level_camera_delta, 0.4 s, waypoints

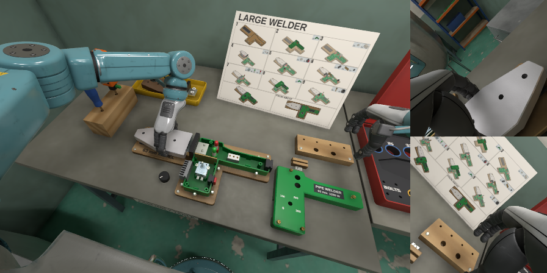R 366 362 256, 0 100 0, 28 0 96, 64, tips 15 7 124, 24 86 126, 6 87 126. L -111 462 331, 0 100 0, 28 0 96, 77, tips 15 -1 124, 24 -93 125, 7 -93 125. Base. Head 16 53. Camera 1264, 0 80 60, 100 0 0

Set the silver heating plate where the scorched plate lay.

R500500500500500500501t500499500i500501500 L500506500500500500485t503452491i498525499m500525496 B500500500 E500500
